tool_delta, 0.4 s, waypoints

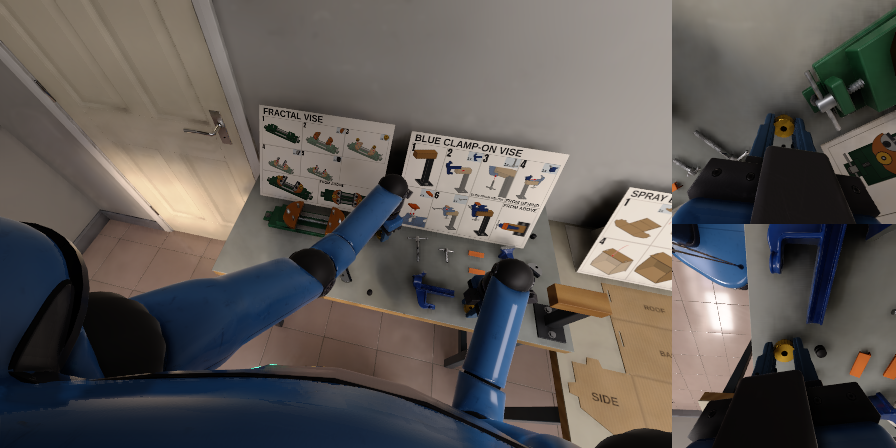R 369 791 233, 0 100 0, -3 0 100, 27. L 144 791 470, 0 100 0, -53 0 85, 27. Base. Camera 1716, 0 84 54, 100 0 0

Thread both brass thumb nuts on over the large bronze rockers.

R500499483493496500473 L500501484500500500473 B500500500
